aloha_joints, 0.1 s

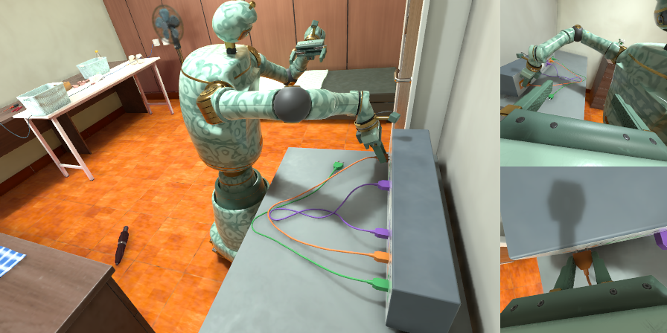R joints -64 146 60 95 94 -70 96, 622 -202 870, 40 -6 -91, -16 -99 0, 30. L joints 46 43 -5 128 -80 90 -57, 367 129 1120, -14 -97 -19, -99 15 0, 110. Torso joints 240. Base. Camera 456 -1057 1465, -28 77 -57, 96 21 -18
[0.807, 0.757, -0.096, 2.233, -1.393, 1.563, -1.002, 1.00, -1.120, 2.551, 1.049, 1.655, 1.643, -1.214, 1.670, 0.28, 0.240, 0.000, 0.000, 0.000]

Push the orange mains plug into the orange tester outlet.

[0.808, 0.757, -0.099, 2.229, -1.395, 1.563, -1.004, 1.00, -1.148, 2.556, 1.075, 1.619, 1.621, -1.222, 1.664, 0.01, 0.240, 0.000, 0.000, 0.000]
